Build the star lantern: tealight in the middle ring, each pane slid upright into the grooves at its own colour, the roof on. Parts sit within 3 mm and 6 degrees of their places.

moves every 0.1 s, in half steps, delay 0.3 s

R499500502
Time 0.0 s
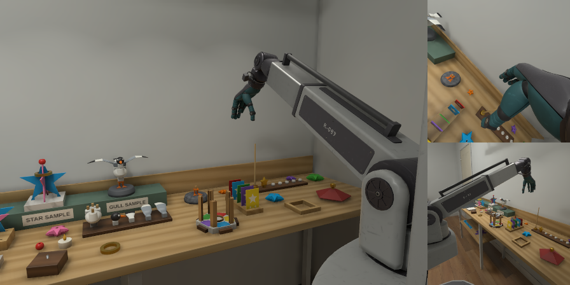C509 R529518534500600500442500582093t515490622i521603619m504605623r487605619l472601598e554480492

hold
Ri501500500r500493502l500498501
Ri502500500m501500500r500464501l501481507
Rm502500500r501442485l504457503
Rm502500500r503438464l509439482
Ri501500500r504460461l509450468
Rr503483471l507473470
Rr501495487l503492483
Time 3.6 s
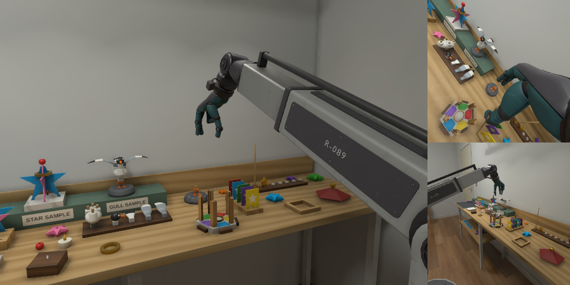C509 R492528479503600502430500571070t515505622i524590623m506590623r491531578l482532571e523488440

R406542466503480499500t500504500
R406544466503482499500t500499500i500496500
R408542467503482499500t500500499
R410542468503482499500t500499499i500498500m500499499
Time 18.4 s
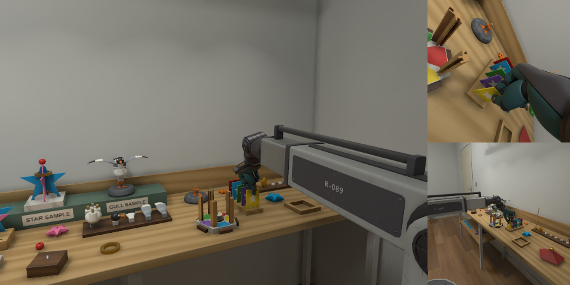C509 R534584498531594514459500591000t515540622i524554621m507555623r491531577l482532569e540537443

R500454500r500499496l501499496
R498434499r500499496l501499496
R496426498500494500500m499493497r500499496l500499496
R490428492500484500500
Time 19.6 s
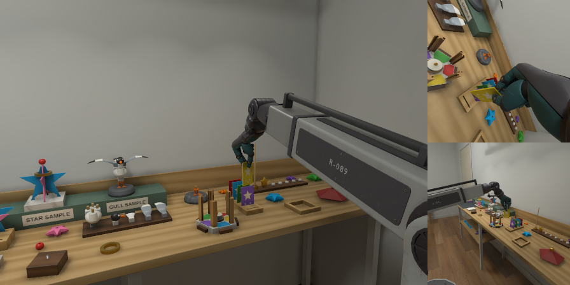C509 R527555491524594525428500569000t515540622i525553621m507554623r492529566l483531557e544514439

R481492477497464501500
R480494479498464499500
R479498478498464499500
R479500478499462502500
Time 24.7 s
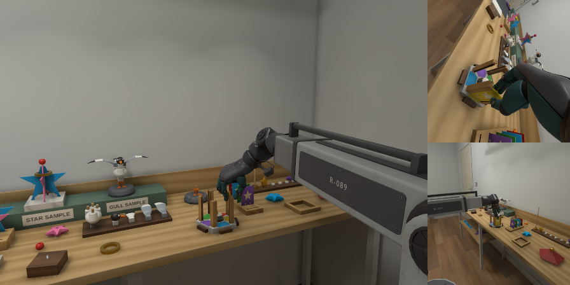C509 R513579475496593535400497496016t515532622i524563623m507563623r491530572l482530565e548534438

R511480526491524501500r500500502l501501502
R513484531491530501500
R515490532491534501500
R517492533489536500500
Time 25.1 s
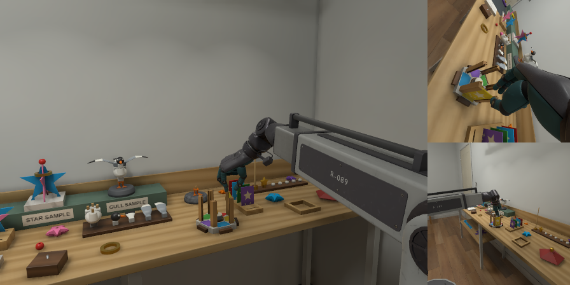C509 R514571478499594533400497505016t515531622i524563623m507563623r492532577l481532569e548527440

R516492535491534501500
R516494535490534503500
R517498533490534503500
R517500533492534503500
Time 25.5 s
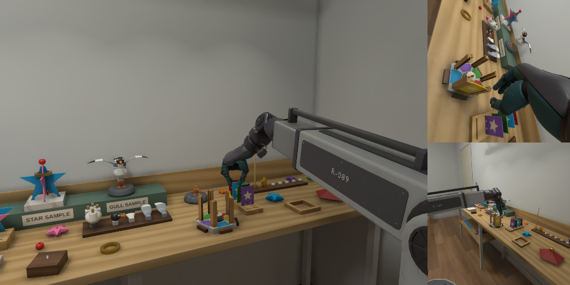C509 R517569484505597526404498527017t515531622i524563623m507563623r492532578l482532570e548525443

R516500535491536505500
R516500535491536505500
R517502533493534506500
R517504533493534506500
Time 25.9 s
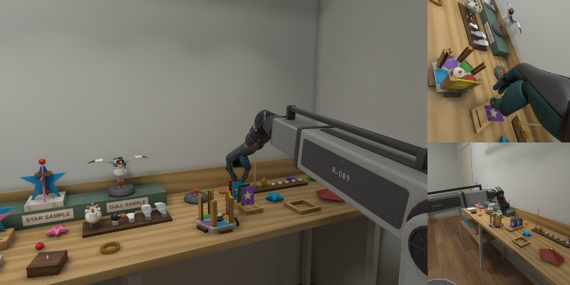C509 R521568491508598517414499551017t515531622i524563623m507563623r492532578l482532570e548523447

R517506533493534506500
R519508534493534508500
R519512532494534509500
R517514528495530507500
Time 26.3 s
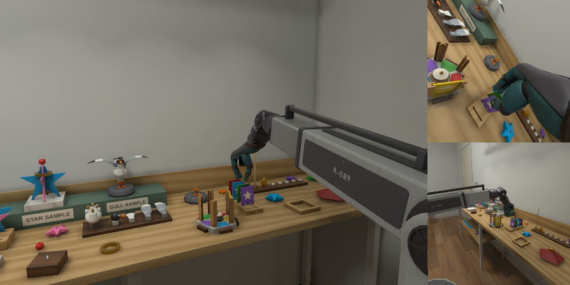C509 R525569498507599508431499572017t515531622i524563623m507563623r492532578l482532570e548523452

R514516525496526505500
R508520518498518504500
R504518510499510502500
R503510503
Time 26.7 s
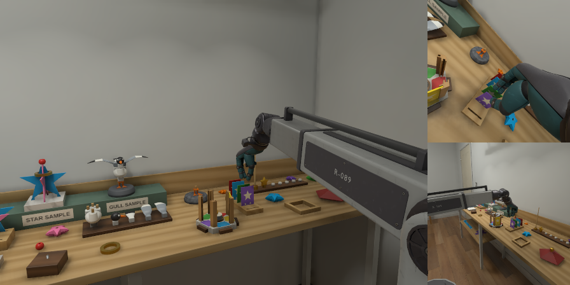C509 R529571504502600502451500587017t515531622i524563623m507563623r492532578l482532570e549525456

hold
R500500500500500500500
R499500502
hold
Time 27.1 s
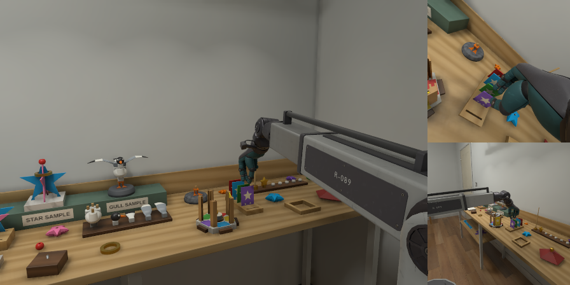C509 R530575507500600500460500592017t515531622i524563623m507563623r492532578l482532570e549528458

hold
R499520502
R500538504t500502500m500499500
R501544503t500506500i500497500m500495500
R499534502
R500520500t500505500m500495500
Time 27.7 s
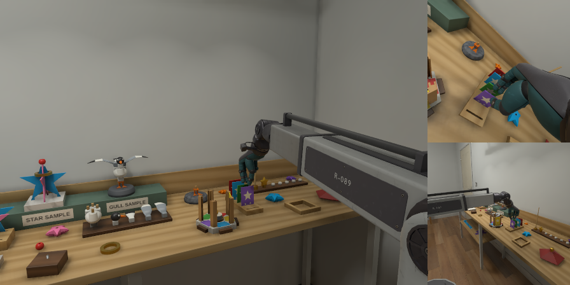C509 R530577507500600500460500592016t515532622i524563623m507563623r492532578l482532570e549529458

R500506500t500505499i500497499m500495500
Rt499504500i500496499m500495500
Rt499504500i500497499m500495500
Rt500499500i500501500m499500500
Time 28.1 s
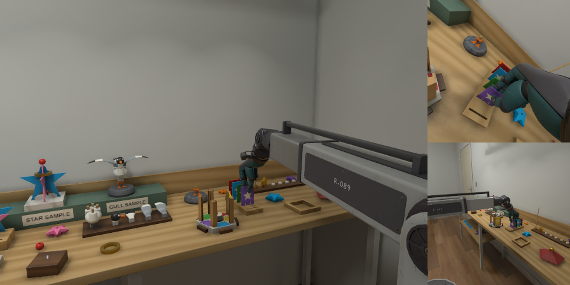C509 R530584507500600500460500592006t516537622i524560622m507557623r492532578l482532570e550535458

hold
hold
Ri500502501
Rt500501500i500504501
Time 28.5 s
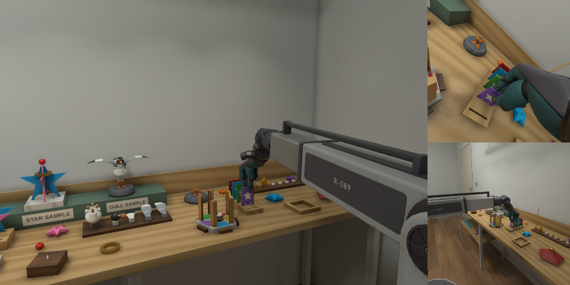C509 R530583507500600500460500591003t515539622i524558622m506555623r492532578l482532570e550535458

Rt500506498i500502501m500497499r500499499l500500499
Rt500502500i500501500m500498500l500500501
Rt499500500i500497499m500499500
Rt500499500i500495499
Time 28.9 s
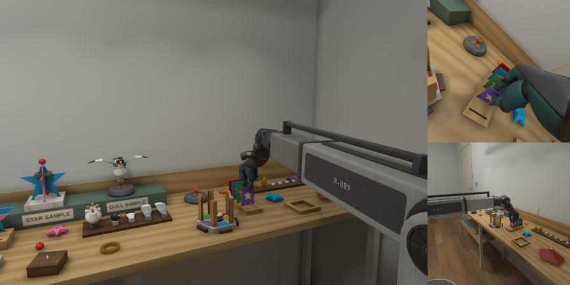C509 R530584507500600500460500592005t515538622i524561623m506555623r492532578l482532570e550535458

Ri500497499l501500500
Ri500499500
Ri500499500
Ri500496499r500501500
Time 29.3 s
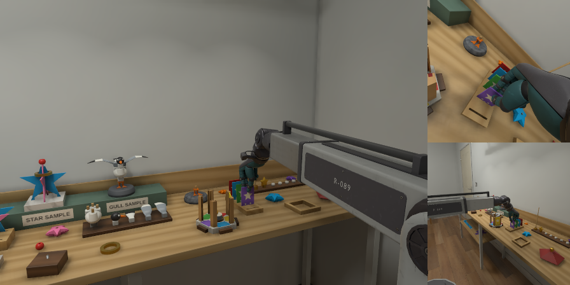C509 R530583507500600500460500591004t515538622i524558622m506555623r492531578l481532571e550535458

hold
Ri500496499
Rt500503499i500499500m500498499
Rt501509496i499497499m500495497r500499497l501500498
Rt502515494i499495498m500492496r500499496l501499496
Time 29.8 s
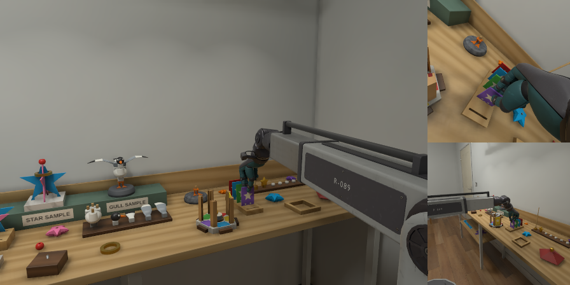C509 R530583507500600500460500591002t515538622i524555621m506555623r492531578l482532570e550535458

Ri498494498r500499496l502499496
Rr500499496l502499496
R499498502r500499496l502500496
R499480502r500499496l501499496
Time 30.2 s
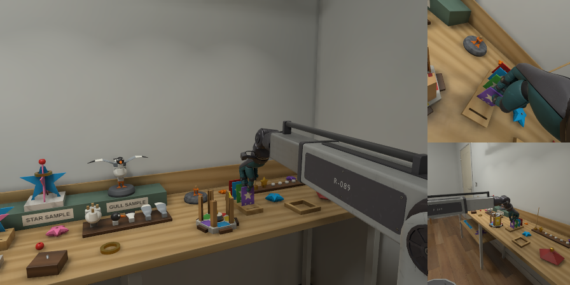C509 R530583507500600500460500592000t515540621i524554621m506554622r492531576l482532568e550535458

R500456500r500499496l501499496
R499438497500502500500r500499496l500499496
R493428495500506500500r500499496
R484430487498514499500r500499496
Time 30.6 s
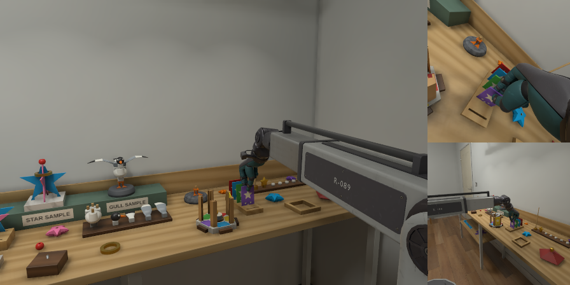C509 R530582507500600500460500591000t515540621i523554621m507554622r492530572l484531563e550534458

R476436475498522499500r500499496l501501499
R469446466500530500500
R466456462500534500500
R464468462500534500500r500500497l500501499
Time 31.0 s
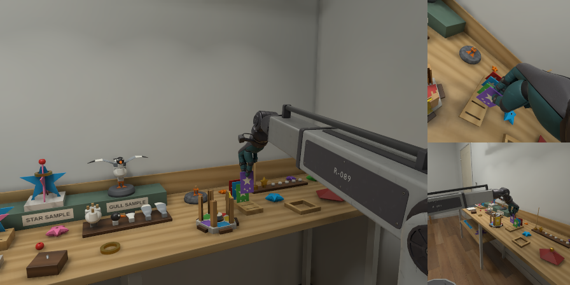C509 R529567505500600500465500594000t515540621i523554621m507553622r492529568l483530559e547521457

R462474461500536500500
R462482461500536500500
R462486461500534500500
R462488461498534499500
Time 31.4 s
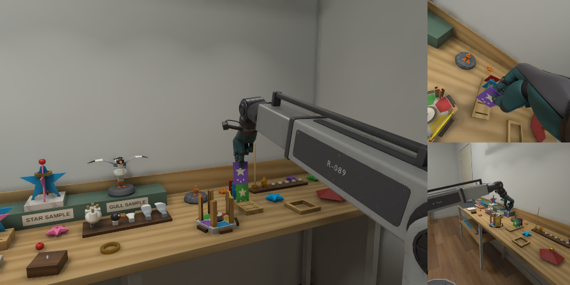C509 R522557497500600500488500599000t515540621i523554621m507553622r492528566l484531558e536513447

R462490461498536499500
R462494461500536500500
R464496462500534500500
R464498462498534499500
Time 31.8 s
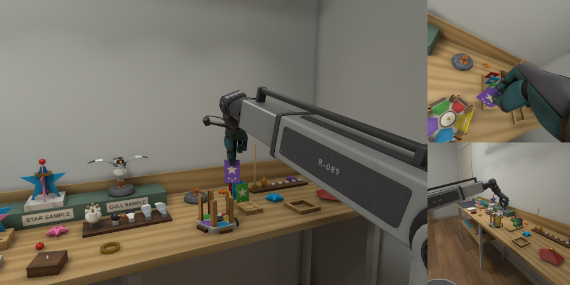C509 R512553487500600500519500598000t515540621i523554621m507553622r492528564l483531556e520510436

R464502462498536499500
R464504462498536499500
R464506462498534499500
R465510464498532499500
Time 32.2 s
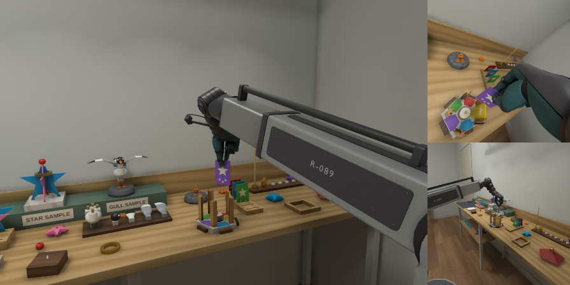C509 R505552479500600501542500591000t515540621i523554621m507553622r492528564l483531556e510509431

R469512470498528499500
R479514478497520501500
R488514487499512502500
R495508496500506500500t500512495r499501498
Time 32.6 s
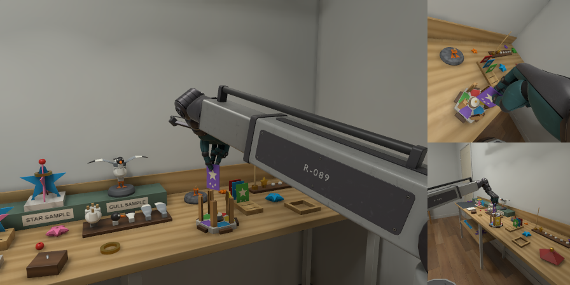C509 R497553470500600500564499577000t515540621i523554621m507553622r492528564l483531556e497510427

hold
R499502502
hold
hold
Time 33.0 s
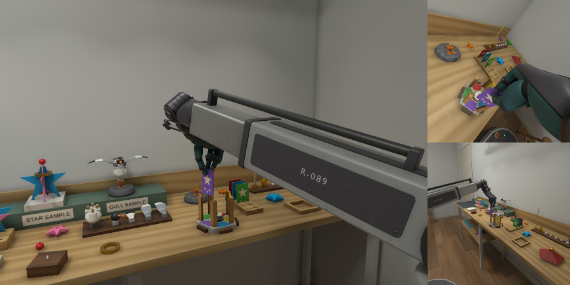C509 R494556467500600500572500569000t515540621i523554621m507553622r492528564l483531556e492512426

hold
R498506504
R496510505503498499500
R494512504505498498500
R495514502
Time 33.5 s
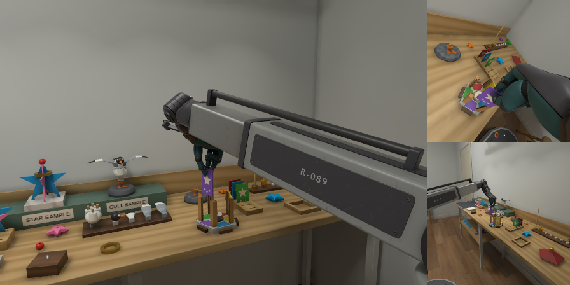C509 R494556467500600500572500569000t515540621i523554621m507553622r492529564l483531556e492512426

R497512503503500499500
R499510502
R501510503
R501510503
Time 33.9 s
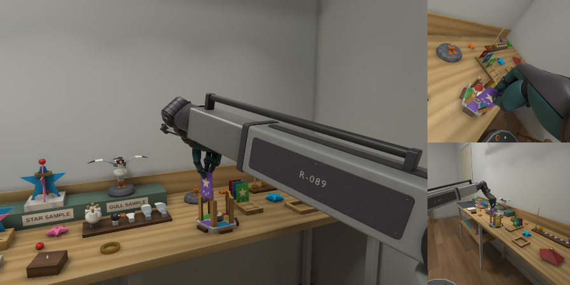C509 R493559467501600502572498570000t515540621i523554621m507553622r492529564l483531556e491515425

R502508501
hold
hold
hold
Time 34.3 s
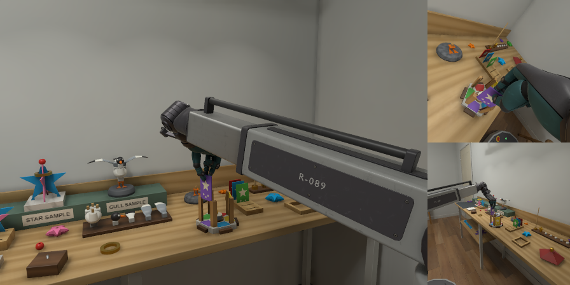C509 R492561467502600503572497570000t515540621i523554621m507553622r492529564l483531556e490517425

R499518502
R499540502
R501556503
R502562501
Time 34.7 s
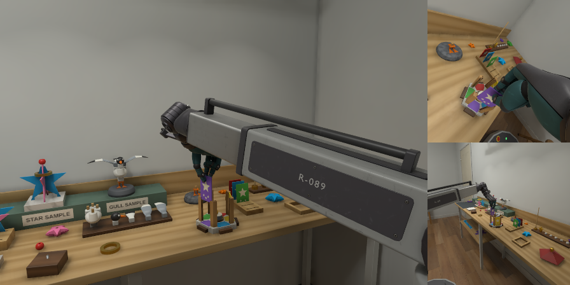C509 R493561467502600503572497570000t515540621i523554621m507553622r492529564l483531556e491517425

R502558501
R501550503t501509497i500496499m499495498r500500499
R501536503t500503499i500499499m500498499
R500522500t500499500i500501500m500501500r499500500l499500500
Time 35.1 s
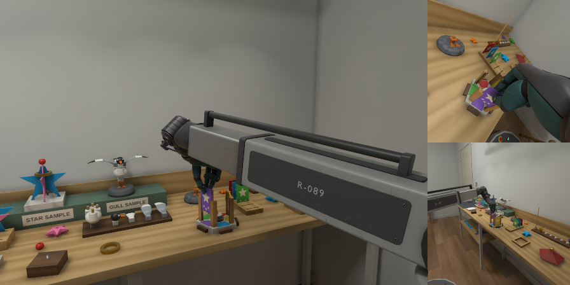C509 R493573467502600503572497570000t515540621i523554621m507553622r492529564l483531556e491527425

Rr499500500l499500500
Rt500499500m500501500r500500499l501500500
Ri500501501m500501500r501500500l501500500
R501500503t500497500i500503501m500503500
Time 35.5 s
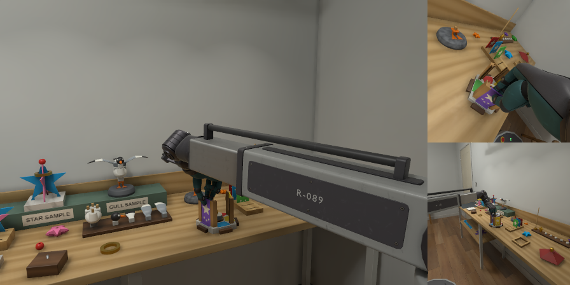C509 R493581467502600503572497570000t515539622i523555621m507554623r492529564l483531556e491534425

Rt500494500i500507502m500507500r500500503l500500502
Rm500507500l500500508
Rr499501509l500500510
R499494502r499501506l500501510
R499476502i501501500r499501504
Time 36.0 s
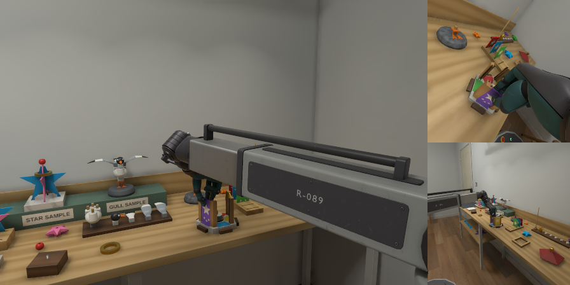C509 R493581467502600503572497570007t515536621i523558622m507558623r492529565l483531556e491534425

R503462503500498500500r500501503
R508462507498494499500r500501503
R513468516498488499500r500501503l500501502
R520476530500480500500r500501502l500501502
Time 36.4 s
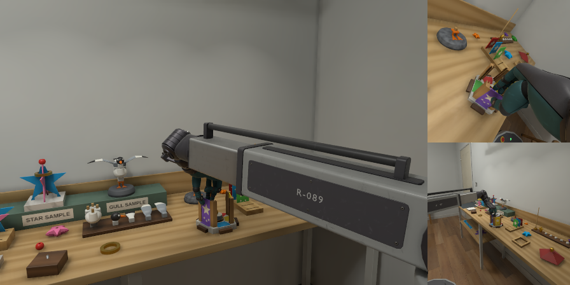C509 R492579467502600503572497570015t515532621i523563623m507563623r491530573l482531566e491532425

R528480542499470502500l500501502
R536486549499466502500r500500501
R539490553500462500500
R539492553500462500500
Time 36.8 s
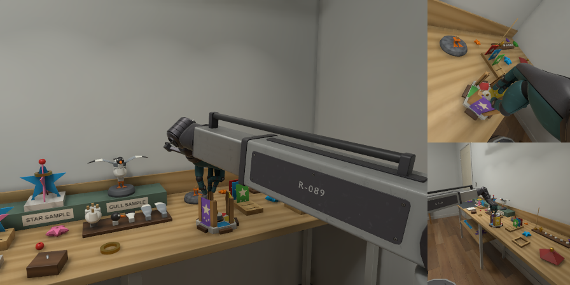C509 R495571471502600503565497576016t515532621i524563623m507563623r492531577l482532569e495526426

R539494553500462500500
R538496554500462500500
R537498552499462502500
R539500553499462502500
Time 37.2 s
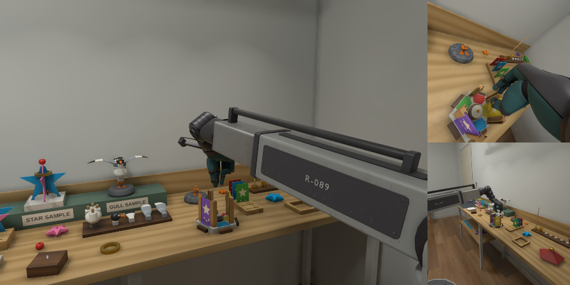C509 R503569482501600502541498591016t515532621i524563623m507563623r492531578l482533570e508523433

R539502553500462500500
R538504554500462500500
R536506554500462500500
R539508553500462500500
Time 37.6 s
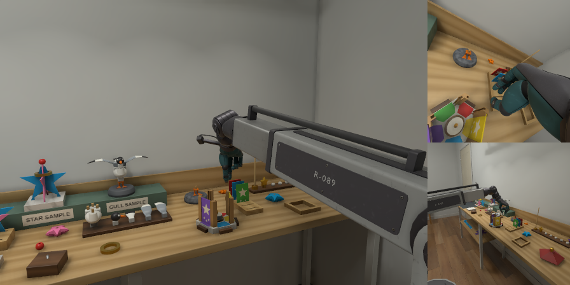C509 R512568493500600501513499599016t515532621i524563623m507563623r492531578l482533570e522523442

R539510553500462500500
R534514548500464500500
R530520543500470500500
R522522531500480500500
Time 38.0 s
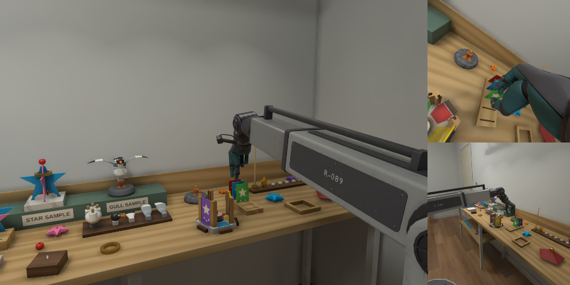C509 R520569505500600500484500599016t515532621i524563623m507563623r492531578l482533570e535523454

R514520519500488500500
R506510507500494500500
hold
hold
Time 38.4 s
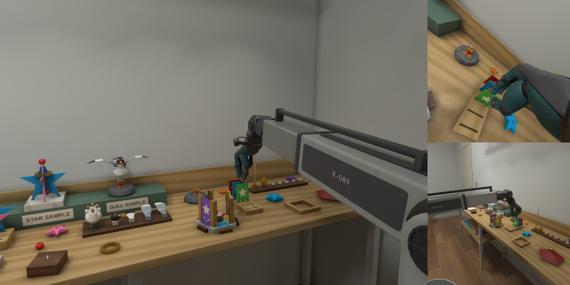C509 R527573514500600500463500593016t515532621i524563623m507563623r492531578l482533570e545526465

hold
R495512507
R492522510
R495530507
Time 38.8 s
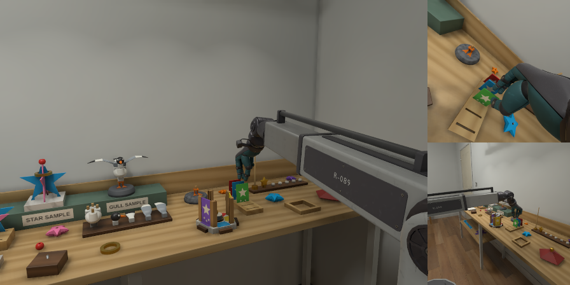C509 R527574515500600500460500592016t515532621i524563623m507563623r492531578l482533570e547528466

R498532504t500501500i500497499m499499500l500500501
R499530502t500504500i500494499m499495500
R500524500i500496499
R500512500t500504500i500499500m500495500
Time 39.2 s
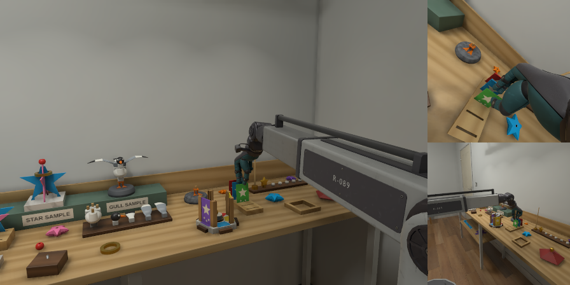C509 R526580516500600500460500592016t515532621i524563623m507563623r492531578l482533570e546531467

Rt500503500i500499499m500495500
Rt500503500i500495499m500495500
Rt500503500i500497499m500495500
Rt500504501i500502501
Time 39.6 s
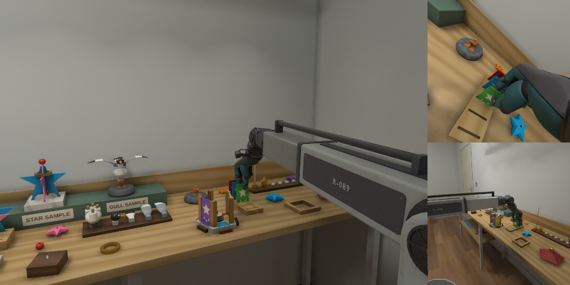C509 R526584516500600500460500592007t515536622i524559622m506557623r492531578l481533570e546535467

Rt500499500i500502500m501500500
Ri500498500
Rm500500499
Ri500502501
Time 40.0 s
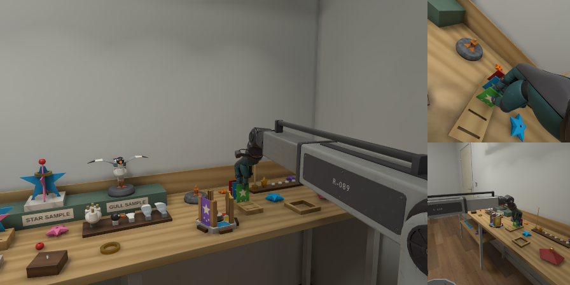C509 R526583516500600500460500592002t515538623i524557622m506554624r492531578l481533570e546535467

Ri500501500
Ri500498499
Rt500503499i499498499m500499499
Rt501509497i499496499m500496498r500499497l501499499
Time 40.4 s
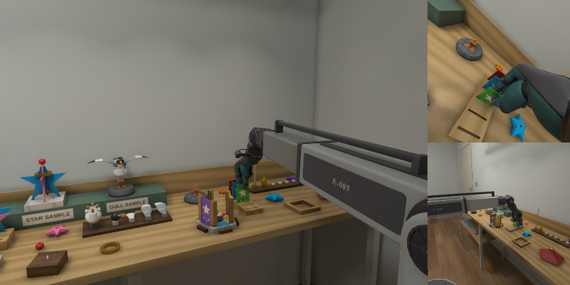C509 R526584516500600500460500592004t515537622i524556622m506554623r492531578l481533570e546535467

Rt500503500i500506502m500497500r500500499l501500500
Rt500499501i500507502m500501501
Rt500504499m499498499
Rt501511496i499500500m499495497r500499496l501499497
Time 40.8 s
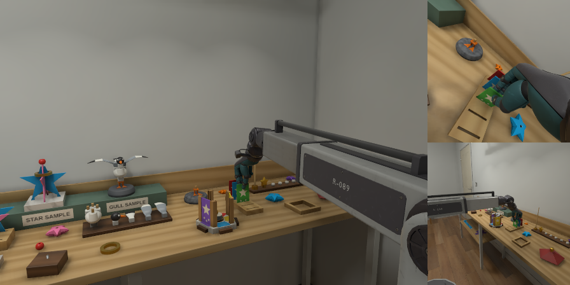C509 R526584516500600500460500592001t515539621i524555621m507554623r492531577l482532569e546535467

Rt502515494i499496499m499493496
Rt502513494r500499496l502499496
Rt502512495i500495499m499490496r500499496l502500496
R500500500499500502500i500497499r500499496l502500496
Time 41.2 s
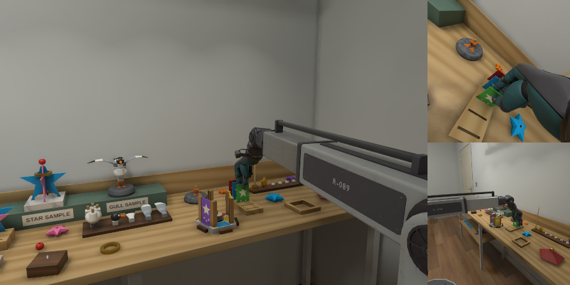C509 R526584516500600500460500592001t515541621i523559622m506554623r492530575l482531567e546535467

Rm500488495r500499496l501499496
R499500502500500500500t502512495r500499496l500499496
hold
R500498500t501513495r500499496l500500497
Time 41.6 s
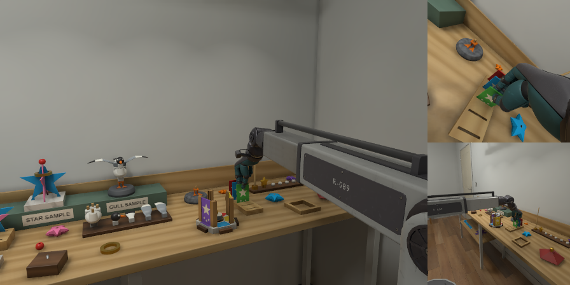C509 R526584516500600500460500592000t515541621i523556621m505554623r492529572l484531563e546535467

R500480500r500499496
R498456499
R496432498500498500500r500500497l501501498
R492418493500496500500
